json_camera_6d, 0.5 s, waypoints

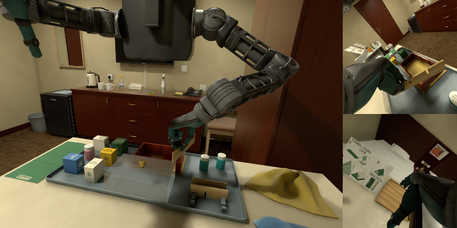R -277 -106 275, -4 95 30, -20 28 -94, 96, tips 15 -12 123, 21 106 124, 4 106 125, -13 107 122. L 29 108 560, -11 94 31, 90 23 -37, 0, tips 15 -39 124, 25 -52 125, 6 -54 125, -11 -44 55. Camera 1204, 4 -95 -30
{"right": {"position": [-0.277, -0.106, 0.275], "rotation": [0.979, 0.097, -0.177, -0.198, 0.282, -0.939], "gripper": 0.096, "thumb": [0.015, -0.012, 0.123], "index": [0.021, 0.106, 0.124], "middle": [0.004, 0.106, 0.125], "ring": [-0.013, 0.107, 0.122]}, "left": {"position": [0.029, 0.108, 0.560], "rotation": [0.416, -0.238, 0.878, 0.903, 0.226, -0.366], "gripper": 0.000, "thumb": [0.015, -0.039, 0.124], "index": [0.025, -0.052, 0.125], "middle": [0.006, -0.054, 0.125], "ring": [-0.011, -0.044, 0.055]}}

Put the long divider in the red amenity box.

{"right": {"position": [-0.277, -0.106, 0.275], "rotation": [0.979, 0.097, -0.177, -0.198, 0.282, -0.939], "gripper": 0.096, "thumb": [0.015, -0.012, 0.123], "index": [0.021, 0.106, 0.124], "middle": [0.004, 0.106, 0.125], "ring": [-0.013, 0.107, 0.122]}, "left": {"position": [-0.013, 0.093, 0.600], "rotation": [0.861, -0.094, 0.499, 0.499, 0.343, -0.796], "gripper": 0.000, "thumb": [0.017, -0.058, 0.116], "index": [0.021, -0.042, 0.122], "middle": [0.006, -0.047, 0.122], "ring": [-0.011, -0.044, 0.055]}}
